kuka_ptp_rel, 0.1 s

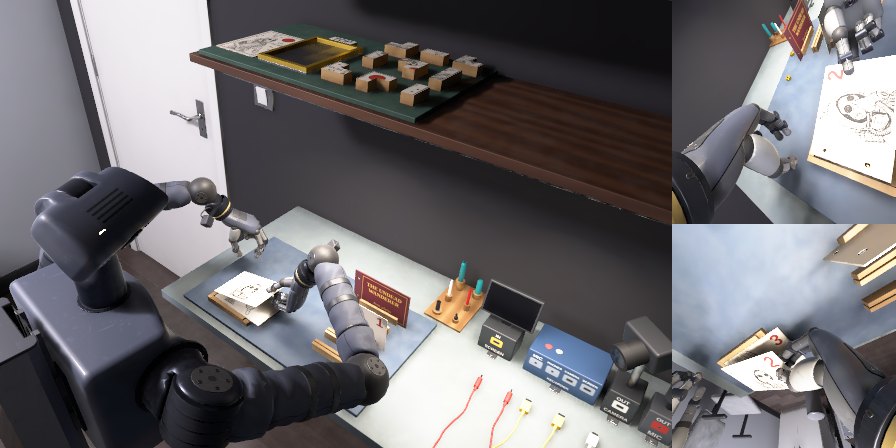R joints 64 15 -69 86 90 -79 136, 475 114 90, -32 89 -33, 5 -33 -94, 0, tips 14 43 123, 23 54 125, 6 54 125, -10 43 56, -22 42 51. L joints 58 67 -58 108 81 -58 -3, 526 274 101, 0 0 -100, -77 64 0, 32, tips 15 -23 125, 24 -70 125, 6 -70 125, -10 -40 67, -21 -39 59. Torso joints 657. Base. Camera -145 -678 1002, 60 56 -57, 69 -72 3

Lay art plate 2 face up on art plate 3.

L: PTP_REL {A1 -0.01, A2 0.00, A3 0.00, A4 -0.04, A5 0.04, A6 0.02, A7 -0.05}
L: GRIP(32.4)
